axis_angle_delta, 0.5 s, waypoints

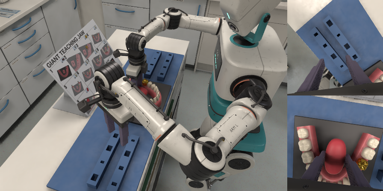R 469 45 80, 0 0 -100, -13 -99 0, 54. L 465 371 176, 0 0 -100, 80 -60 0, 60. Base. Camera 298 786 799, 13 -70 -70, -98 -19 0

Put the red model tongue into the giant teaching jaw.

right position: 0.0 -0.1 -0.9; gripper: 4.4
left position: 0.0 0.0 0.0; rotation: -0.10 -0.98 0.15 0.1
base: 0.0 0.0 0.0
